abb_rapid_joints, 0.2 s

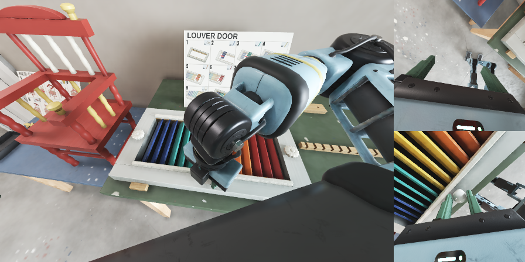R joints 128 28 -91 136 -83 88 166, 311 -84 919, -1 -1 -100, -85 -52 1, 34. L joints 146 80 -89 131 112 -107 55, 341 351 1029, 0 0 -100, 0 -100 0, 110. Torso joints 367. Base. Camera 202 -21 1263, 61 -18 -77, -28 -96 0
T_ROB_R: MoveAbsJ [127.6,28.2,-90.6,135.8,-82.6,87.9,165.7], vmax, fine, tool0;
T_ROB_R: g_MoveTo 33.8;
T_ROB_L: MoveAbsJ [146.2,79.6,-88.8,131.3,112.0,-106.7,55.1], vmax, fine, tool0;
T_ROB_L: g_MoveTo 110.0;
Set_torso [366.7];
Set_base [0.0,0.0,0.0];

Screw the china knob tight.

T_ROB_R: MoveAbsJ [127.7,27.9,-90.6,135.4,-82.2,88.2,165.3], vmax, fine, tool0;
T_ROB_R: g_MoveTo 38.2;
Set_base [0.1,-0.1,0.0];
